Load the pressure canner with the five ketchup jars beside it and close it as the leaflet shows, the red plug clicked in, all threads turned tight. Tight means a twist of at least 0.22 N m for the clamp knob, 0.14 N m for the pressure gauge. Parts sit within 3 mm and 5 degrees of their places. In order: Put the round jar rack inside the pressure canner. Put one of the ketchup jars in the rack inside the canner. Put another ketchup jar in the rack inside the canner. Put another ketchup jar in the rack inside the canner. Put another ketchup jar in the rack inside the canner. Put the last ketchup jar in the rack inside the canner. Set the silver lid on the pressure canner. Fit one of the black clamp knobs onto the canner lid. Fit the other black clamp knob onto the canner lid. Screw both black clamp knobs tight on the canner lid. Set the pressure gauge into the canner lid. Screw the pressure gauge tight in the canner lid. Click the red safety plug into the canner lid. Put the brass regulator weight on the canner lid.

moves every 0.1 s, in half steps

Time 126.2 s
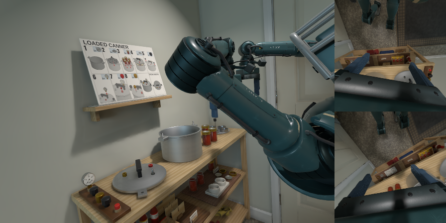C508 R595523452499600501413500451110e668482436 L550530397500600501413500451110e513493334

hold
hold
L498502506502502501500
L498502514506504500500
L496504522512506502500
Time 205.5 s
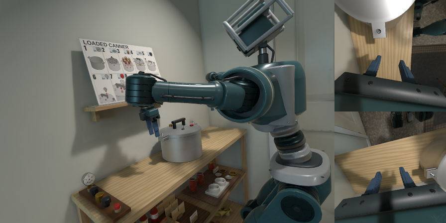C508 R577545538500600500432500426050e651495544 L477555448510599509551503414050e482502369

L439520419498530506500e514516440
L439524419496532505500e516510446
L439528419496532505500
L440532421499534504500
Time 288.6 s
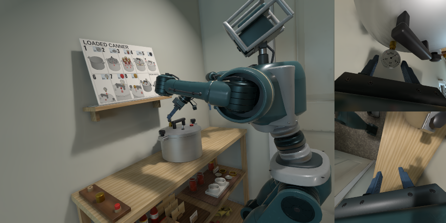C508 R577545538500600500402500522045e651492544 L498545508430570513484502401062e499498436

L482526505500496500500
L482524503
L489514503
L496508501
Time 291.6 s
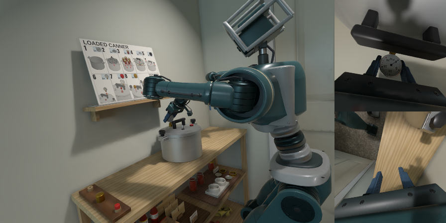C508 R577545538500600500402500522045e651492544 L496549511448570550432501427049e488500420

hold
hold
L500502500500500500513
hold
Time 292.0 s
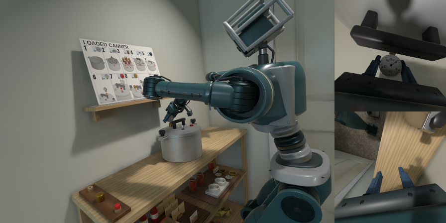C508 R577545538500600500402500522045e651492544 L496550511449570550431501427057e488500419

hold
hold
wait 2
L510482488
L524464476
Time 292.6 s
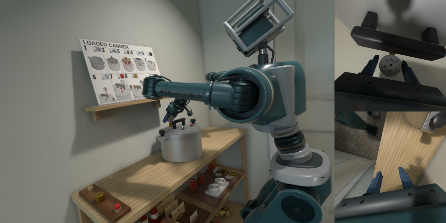C508 R577545538500600500402500522045e651492544 L496549511449570550431501427062e487499419

L536448463
L542440452498500499478
L534442437497498497500
L518454426495496494500
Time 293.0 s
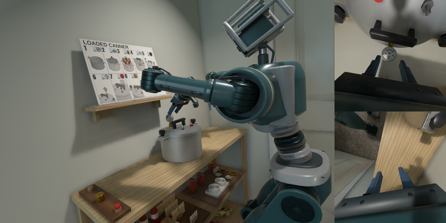C508 R577545538500600500402500522045e651492544 L505536500449570549432501427048e487492413

L496472415494496492500
L478488408494496492500
L464498404493494489500
L458506404493494489500
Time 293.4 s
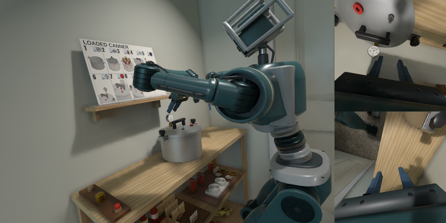C508 R577545538500600500402500522045e651492544 L501532480452575545434503425040e483491395

L458512404493494489500
L458514404491494489500
L458516406490494486500
L458518406490494486500
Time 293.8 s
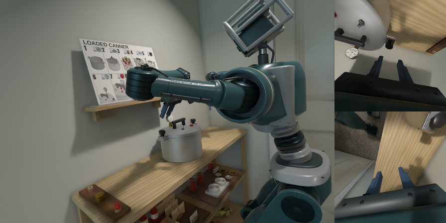C508 R577545538500600500402500522045e651492544 L492535459457582539437504422040e482498371

L455518407490492486500
L453518408490492486500
L452522410490492486500
L454526411490492486500
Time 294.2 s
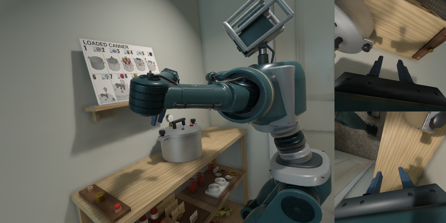C508 R577545538500600500402500522045e651492544 L482539439464588530442504419040e489506350

L455534413490492484500
L455540415490492484500
L454544417488492484500
L453546421488490484500
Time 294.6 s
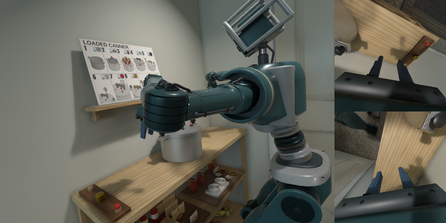C508 R577545538500600500402500522045e651492544 L472548419474594522448505415040e498513335

L452550425488490484500
L451554427488492486500
L456562432488492486500
L458568437488492486500
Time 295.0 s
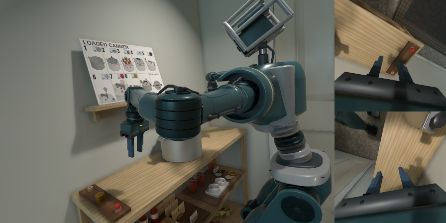C508 R577545538500600500402500522045e651492544 L462560403484598512454503411040e503515330

L457572441490492486500
L456572445491492487500
L456572447491494487500
L457572449491494489500
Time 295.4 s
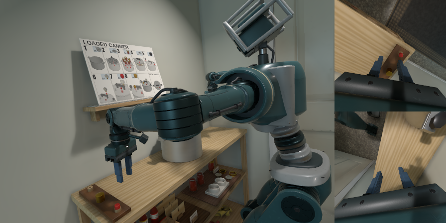C508 R577545538500600500402500522045e651492544 L452576391495600504459502409040e503516331

L465564458494494492500
L476552470495496494500
L486532483
L494516494498500499500
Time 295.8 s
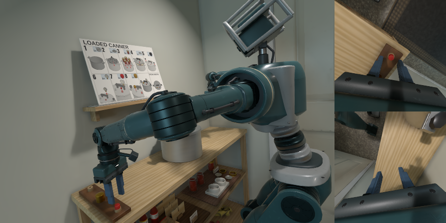C508 R577545538500600500402500522045e651492544 L446587384500600500462500408040e500516334

hold
hold
hold
L499510498
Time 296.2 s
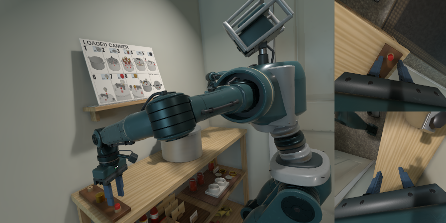C508 R577545538500600500402500522045e651492544 L446588383500600500462500408040e500516334

L497522495
L499530498
L500532500
L500522500
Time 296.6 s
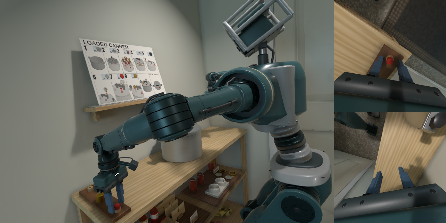C508 R577545538500600500402500522045e651492544 L446595383500600500462500408040e499517335

L500510500
L500504500
hold
hold
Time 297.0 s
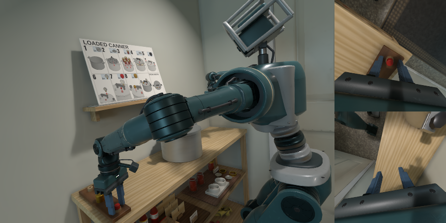C508 R577545538500600500402500522045e651492544 L446596383500600500462500408040e498517335

L500498500500500500460
hold
hold
hold
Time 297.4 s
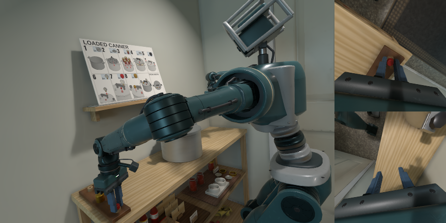C508 R577545538500600500402500522045e651492544 L446596383500600500462500408020e499517335

hold
hold
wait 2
L503480505
L507456511
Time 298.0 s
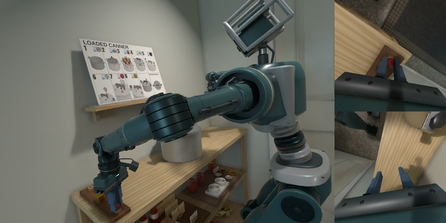C508 R577545538500600500402500522045e651492544 L446594383500600500462500408016e499517335

L518438524
L528426538
L537426549
L541430556
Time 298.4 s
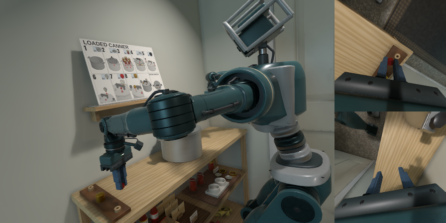C508 R577545538500600500402500522045e651492544 L452579391500600500462500408016e500516334

L546436562
L549440565
L552444568
L554448571
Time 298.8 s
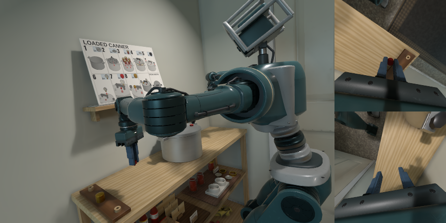C508 R577545538500600500402500522045e651492544 L462565405500600500462500408016e496514338

L554454571
L555458573500500500500e468482549
L556464576e469476555
L558468576
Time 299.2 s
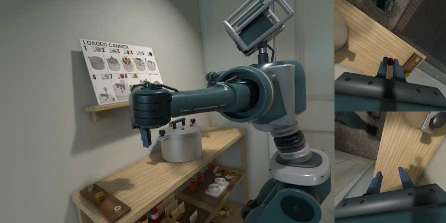C508 R577545538500600500402500522045e651492544 L475556421500600500462500408016e489511349

L560470577
L560474577500500500500
L560478577
L562478579
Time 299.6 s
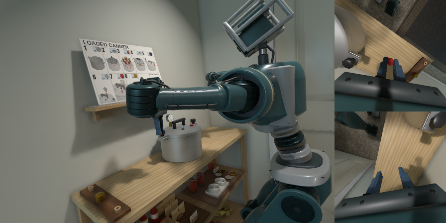C508 R577545538500600500402500522045e651492543 L488550438500600499462499408016e482507365

L562482579
L560484579e491476591
L559486581e498474596
L561488581500500500500e504478597
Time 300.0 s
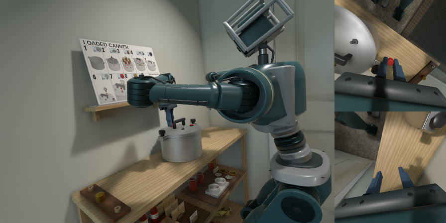C508 R577545538500600500402500522045e651492544 L501546456500600499462499408016e480502386

L561492581e510482597
L559494581
L559500581
L561508581
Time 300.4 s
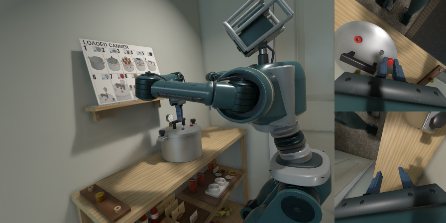C508 R577545538500600500402500522045e651492544 L515545474500600499462499408016e483499408

L559518581
L555524575
L546524562
L534520546
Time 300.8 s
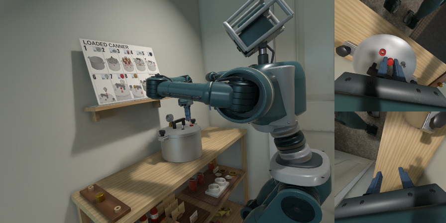C508 R577545538500600500402500522045e651492544 L527549491500600499462499408016e491500426

L519514527502500501500
L509506513
hold
L500500500
